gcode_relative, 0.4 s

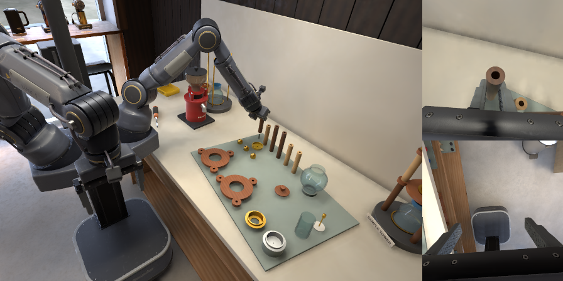R 511 -57 318, 0 0 -100, 0 -100 0, 110. L 261 731 139, -12 68 -72, 99 17 0, 19. Base. Camera 946 -127 781, -63 50 -60, 60 80 4

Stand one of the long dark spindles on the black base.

T1 G91 G1 X0.0 Y-0.3 Z0.0
T2 G91 G1 X-24.5 Y-62.9 Z3.4 A-0.1 B0.1 C0.0 S0.4
